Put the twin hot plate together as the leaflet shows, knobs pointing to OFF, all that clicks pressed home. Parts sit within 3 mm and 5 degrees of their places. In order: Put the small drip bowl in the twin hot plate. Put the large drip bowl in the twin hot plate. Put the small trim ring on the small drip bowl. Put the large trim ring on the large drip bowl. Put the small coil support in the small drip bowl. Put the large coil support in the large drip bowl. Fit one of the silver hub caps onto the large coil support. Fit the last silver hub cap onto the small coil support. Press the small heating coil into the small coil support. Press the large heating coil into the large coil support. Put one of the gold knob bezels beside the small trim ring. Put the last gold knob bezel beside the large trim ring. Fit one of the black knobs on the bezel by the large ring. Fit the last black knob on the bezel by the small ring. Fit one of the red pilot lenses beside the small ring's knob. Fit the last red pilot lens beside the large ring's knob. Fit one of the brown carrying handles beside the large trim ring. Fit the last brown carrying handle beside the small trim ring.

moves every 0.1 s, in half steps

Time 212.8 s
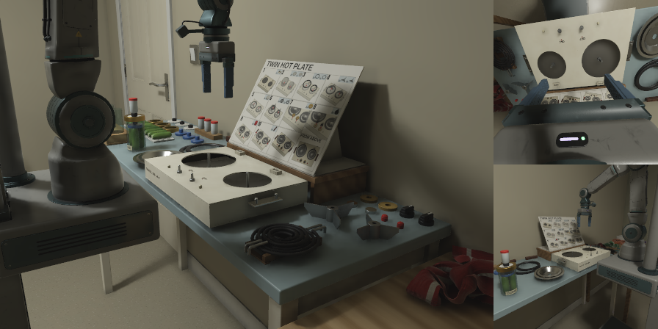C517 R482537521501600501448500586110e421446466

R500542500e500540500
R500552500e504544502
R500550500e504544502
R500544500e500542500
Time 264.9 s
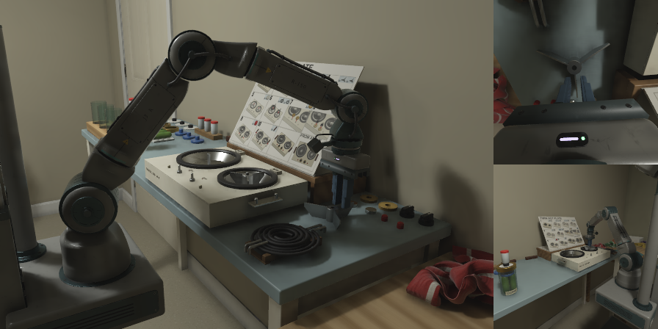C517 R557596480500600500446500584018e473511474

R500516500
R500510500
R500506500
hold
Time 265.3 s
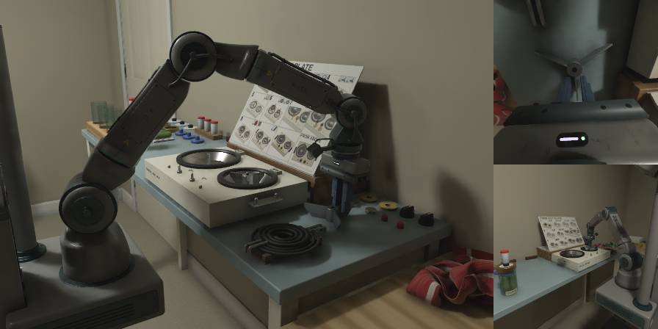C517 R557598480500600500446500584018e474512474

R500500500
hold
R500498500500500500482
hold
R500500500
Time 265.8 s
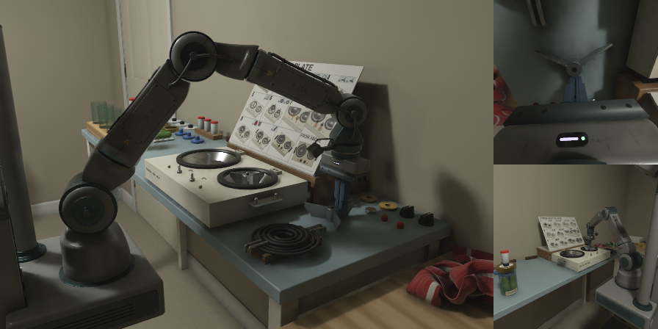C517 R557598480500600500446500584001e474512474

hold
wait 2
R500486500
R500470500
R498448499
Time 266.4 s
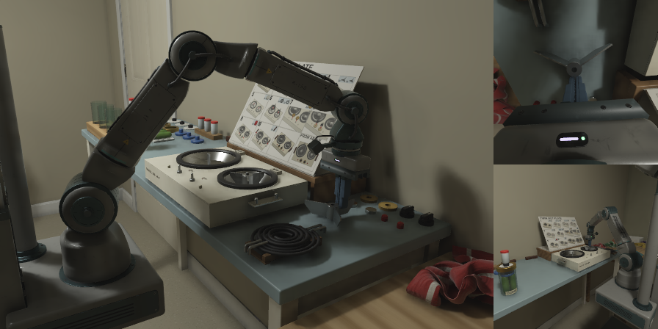C517 R557595480500600500446500584001e473511474

R496432500
R486412502
R471402506
R438426517
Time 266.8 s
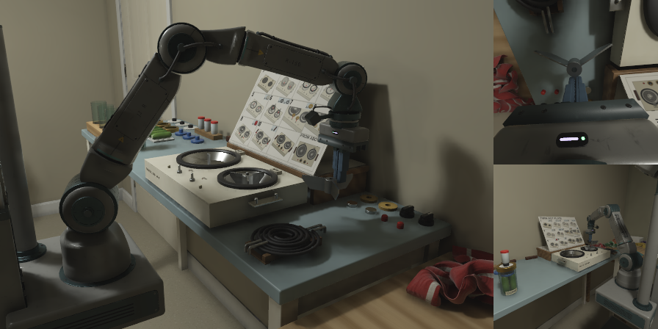C517 R554578480501600500446500584001e467507473

R411462532
R400486553
R403496570
R408500582
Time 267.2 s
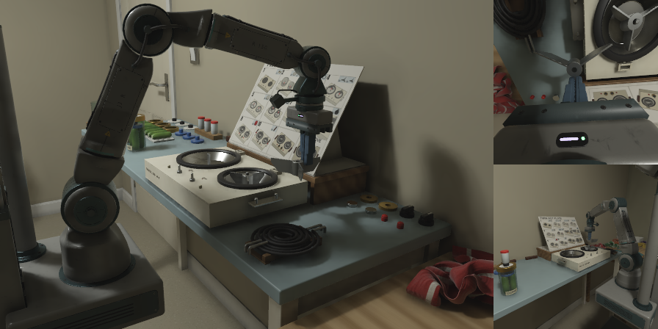C517 R534573491501600500446500584001e450498473

R412500584
R413498586
R415500587
R415500587
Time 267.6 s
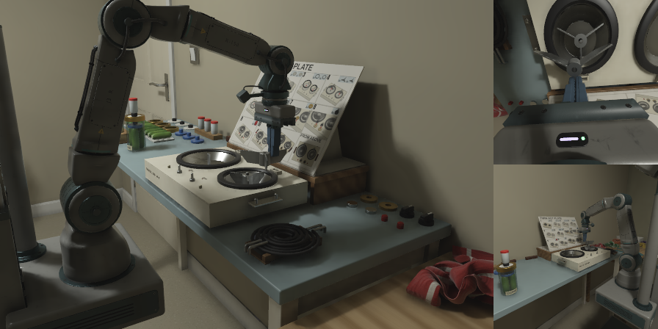C517 R516573510501600500446500584001e438495473

R417500588
R417498588
R417498588
R415500587
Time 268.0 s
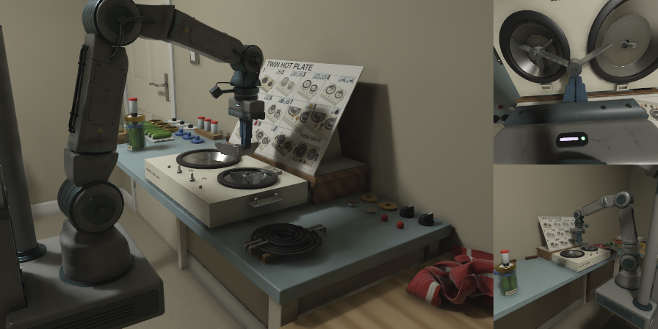C517 R498573529500600500446500584001e432493474

R417502586
R426502577
R440504564
R456508545
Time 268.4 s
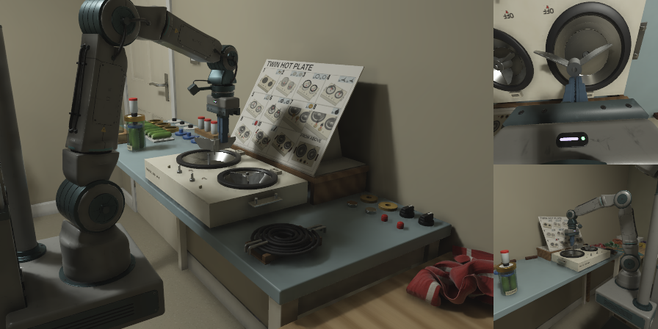C517 R482573545500600500446500584001e430494478

R472510529
R487506514
hold
hold
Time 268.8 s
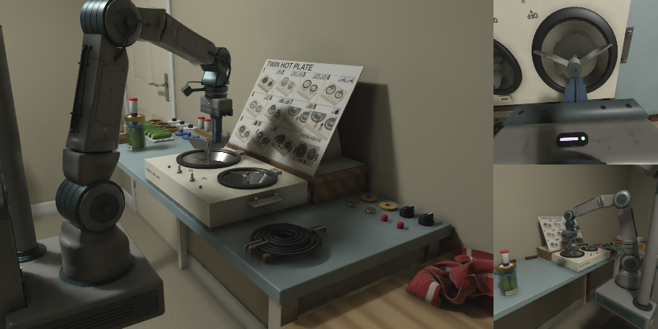C517 R479575549500600500446500584001e431494479

hold
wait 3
R500502500
R500508500497500501500
R500510500
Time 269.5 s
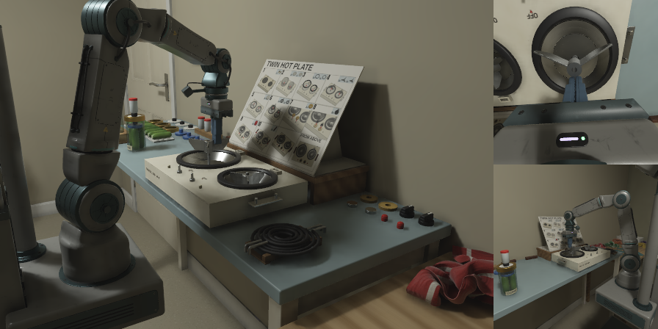C517 R479576549499600499446500584001e431494480

R500508500
R500506500
R500508500
R500510500
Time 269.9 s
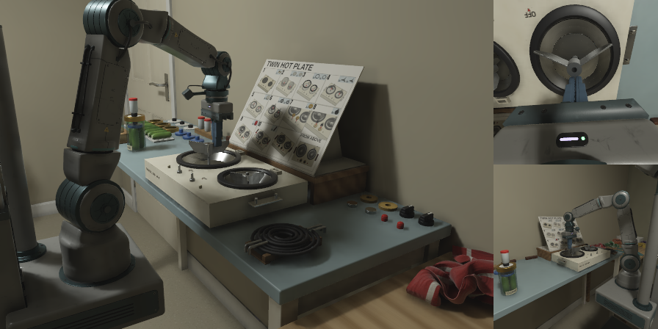C517 R479578550499600499446500584001e432494480

R500510500
R500510500
R500512500
R499512497
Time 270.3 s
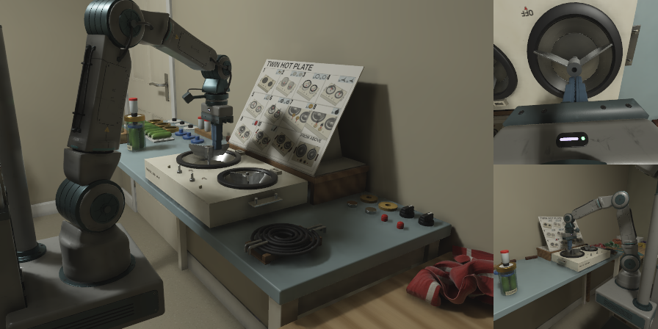C517 R479580550500600499446500584001e432495481

R501510498
R500510500
R500510500
R500512500
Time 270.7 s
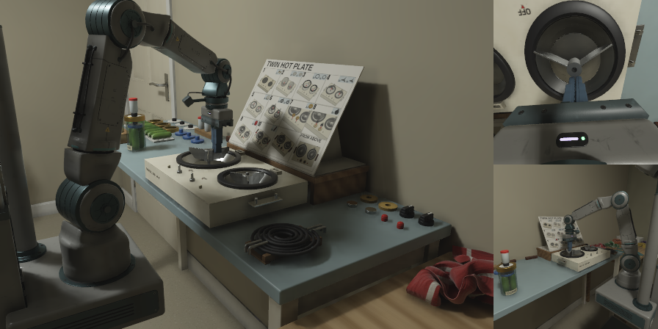C517 R479583549500600499446500584001e432495481

R500512500
R500512500
R498510499
R498510499
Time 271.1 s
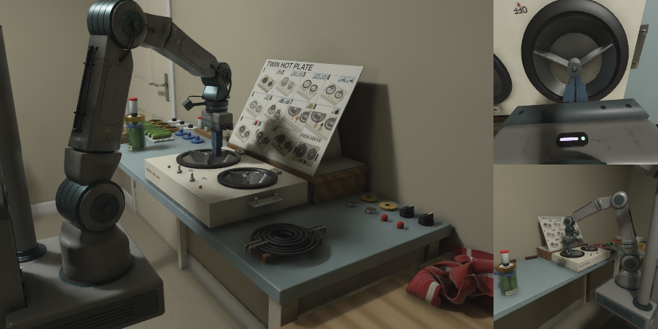C517 R479585549499600499446500584001e433495482

R500510500
R500508500
hold
hold
hold
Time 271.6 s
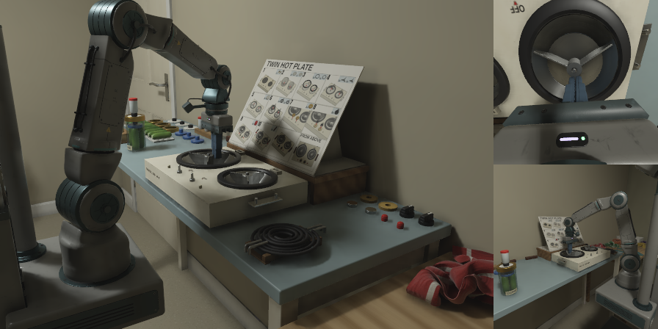C517 R479587549500600499446500584001e433495482

R500500500500500500517
hold
hold
hold
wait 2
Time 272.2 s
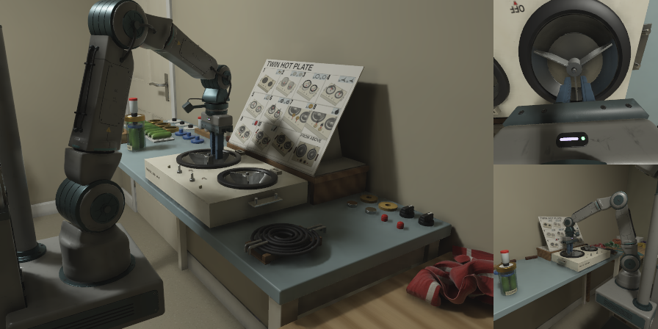C517 R479587549500600499446500584018e433495482

R501484498500500500523
R504466497
R512454484500494500500
R526452466500486500500
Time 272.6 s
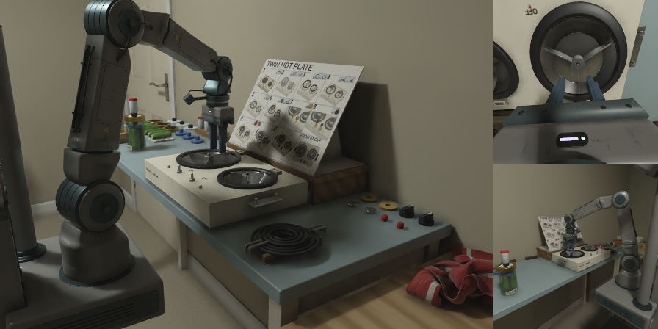C517 R480579547500600499443500582041e432494480

R546460438501478498500
R561474416504470497500
R568488407504462497500
R571496406504456497500
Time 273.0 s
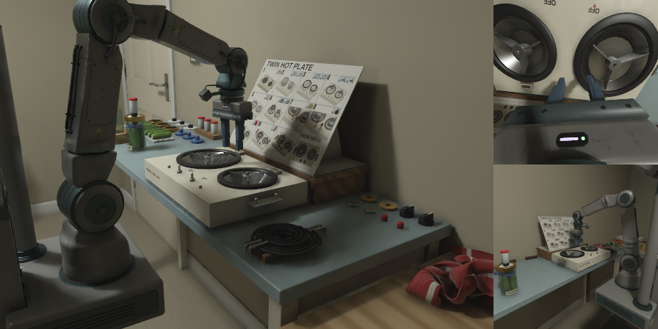C517 R493574529502600502425500567041e429493473

R575500412504452497500
R579500416506450496500
R584500423506448496500
R587500427505446498500
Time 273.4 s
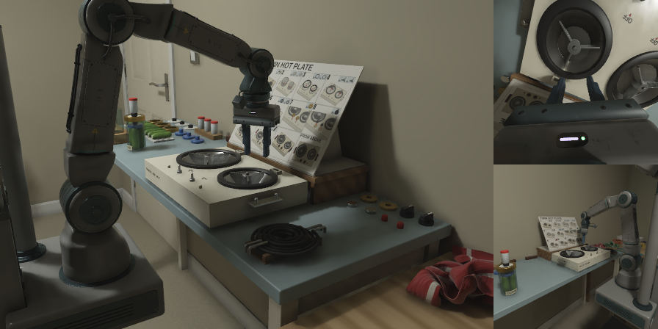C517 R510574512502600507406500535041e432493470

R591500433505446498500
R593500437507446499500
R598500441507446499500
R601502445504446500500
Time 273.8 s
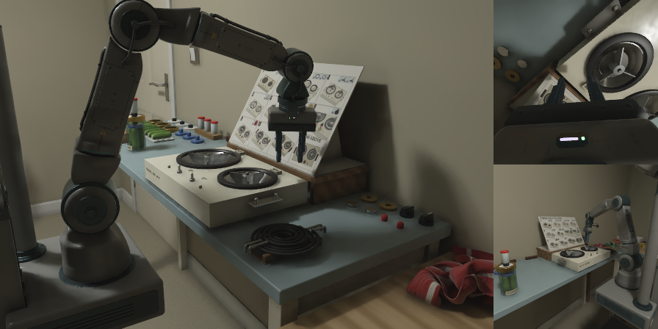C517 R530574498499599512400500496041e445496471

R602502447504448500500
R602504447506450501500
R604512455506454501500
R605524467506458501500
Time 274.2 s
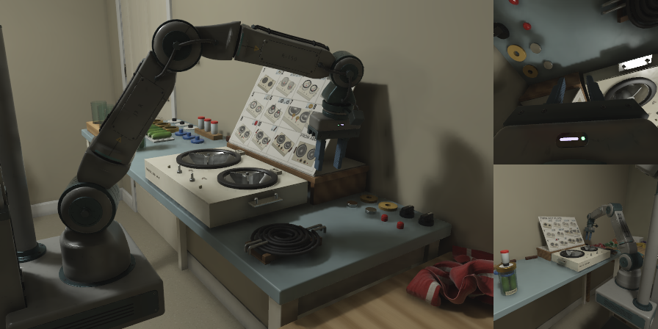C517 R552576488494599514408499461041e466506470

R594546499504464500500
R576566531504472500500
R550572553502484501500
R527566558500494500500
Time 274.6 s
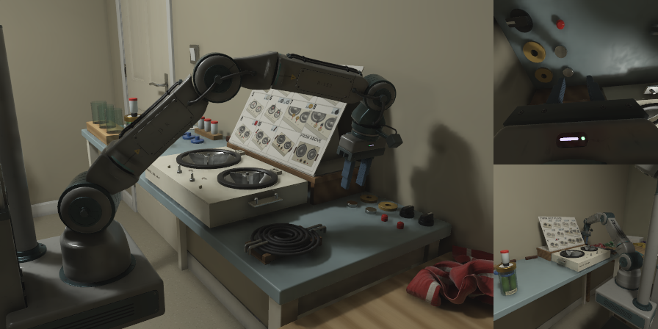C517 R566589494490598515416499446041e485521472

R511552546
R506536529
R504518511
R501506503
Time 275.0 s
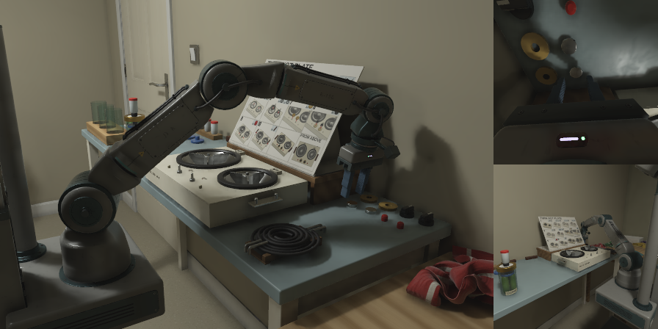C517 R568596499490598515416500446041e488525475

hold
hold
hold
R500512500
R499524497
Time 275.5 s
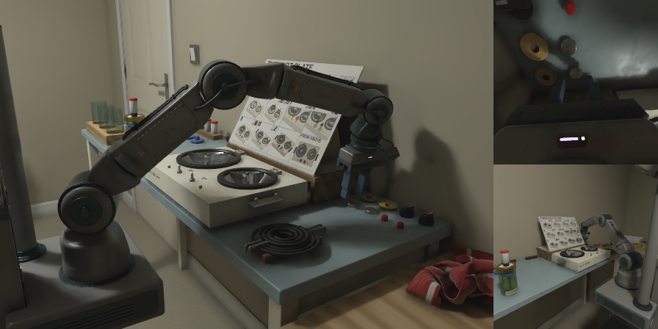C517 R568598499490598515416500446041e488525475

R499526497
R499520497
R500516500
R500512500
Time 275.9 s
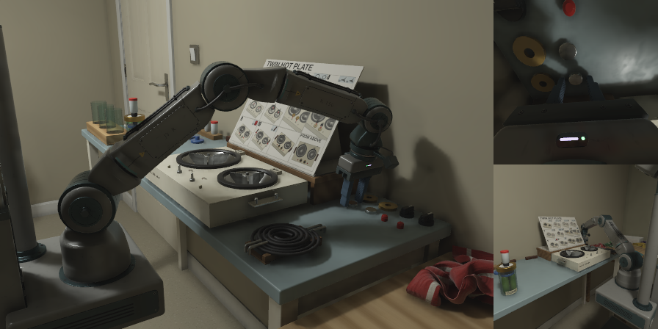C517 R568602499490598515416500446041e489526475

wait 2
R500500500
hold
R500500500500500500460
hold
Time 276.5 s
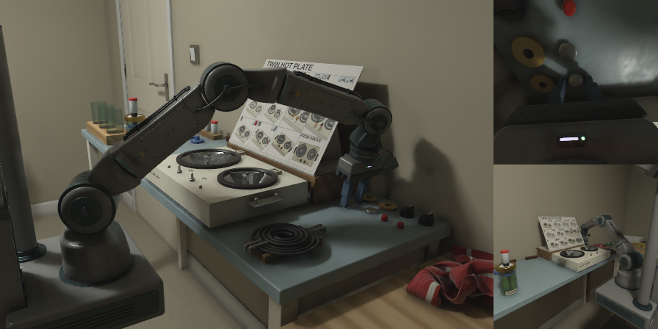C517 R568602499490598515416500446026e489526475

hold
hold
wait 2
R500486500
R499470497
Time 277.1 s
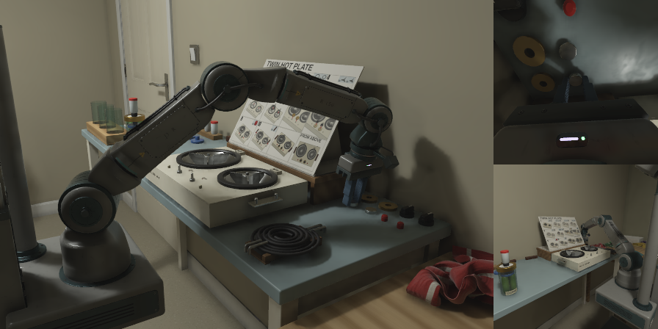C517 R568600499490598515416500446026e489526475

R495454484
R490444466
R484428450
R475416443
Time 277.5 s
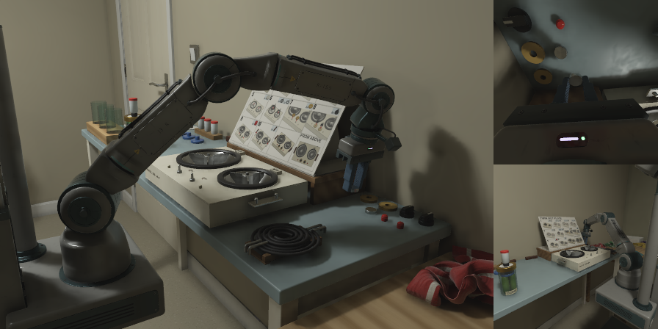C517 R565587491490598515416500446026e485521471

R449418455
R421430479e419430492
R399450511e404428504
R389470535
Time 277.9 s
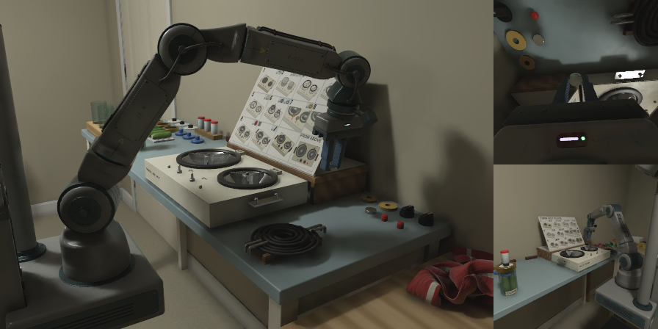C517 R547574489491598515416500446026e469507469

R389488548
R392494556
R393498559
R394498562
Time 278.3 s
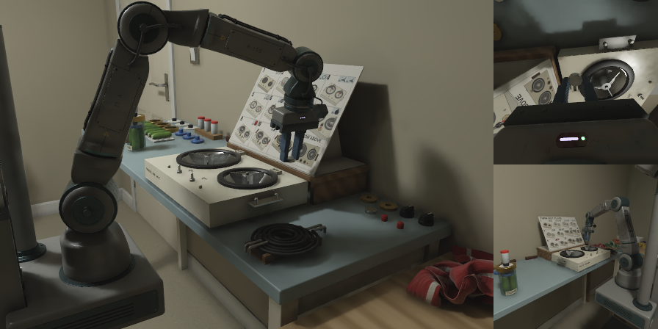C517 R524573501491598515416500446026e449498470

R398498563500500500500
R398500566
R401500570
R403498575
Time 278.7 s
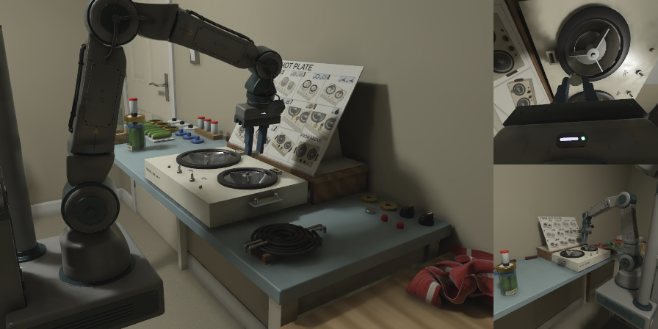C517 R503573516491598515416500446026e434493469

R408500579
R409500580
R415500583
R418502585
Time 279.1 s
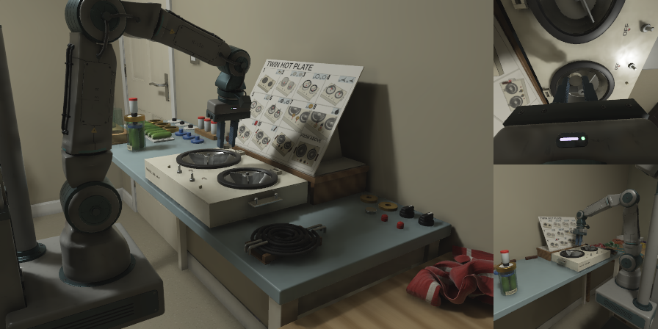C517 R484573534491598515416500446026e427492469

R426510577
R438514563500500500500
R459520542
R480522523
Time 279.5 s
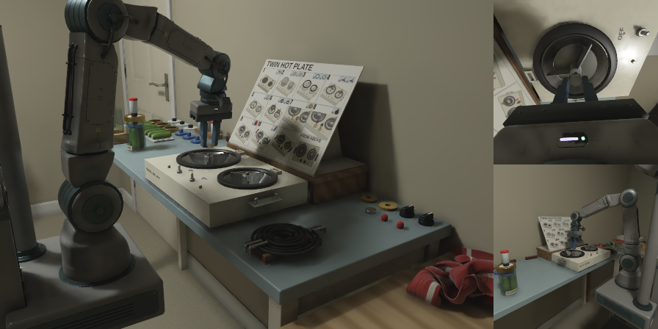C517 R473577546491599514416500446026e426492472

R491516509
hold
hold
hold
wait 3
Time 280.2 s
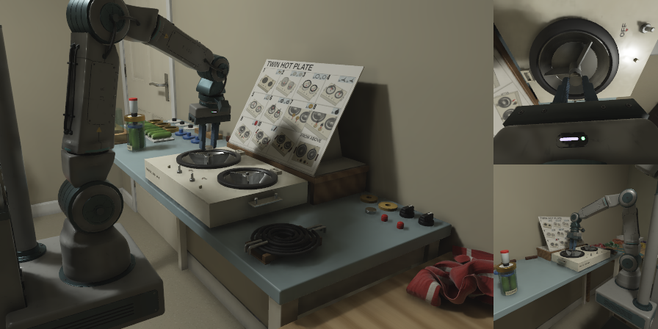C517 R472578546491598515416500446026e427492472

R502506501
R503514499
R503516499
R500510500
